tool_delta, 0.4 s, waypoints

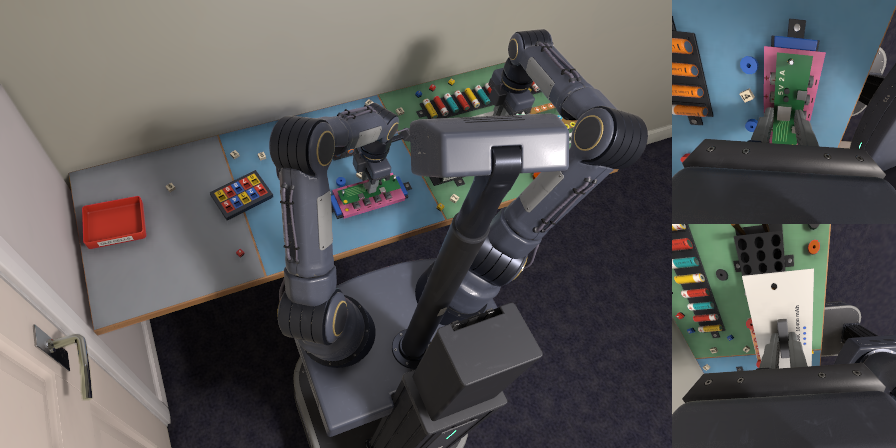R 431 1005 903, 0 100 0, 35 0 -94, 13. L 125 1141 808, 0 100 0, 35 0 -94, 30. Base. Camera 1202, 3 86 51, 100 -4 0

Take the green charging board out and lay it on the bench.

R500500500500500500488 L500500509500501500500 B500500500
